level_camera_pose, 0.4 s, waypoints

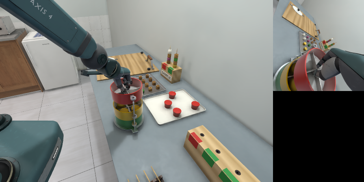R -50 355 496, 20 98 -3, 43 -6 90, 0, tips 15 37 124, 16 56 125, 7 45 63. Base. Camera 1382, -1 58 81, 100 2 0
R487589374520598497543494590000t500500500i500500500m500500500 B500500500

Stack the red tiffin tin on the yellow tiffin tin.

R487592374519598497543495590000t502512496i502488495 B500500499
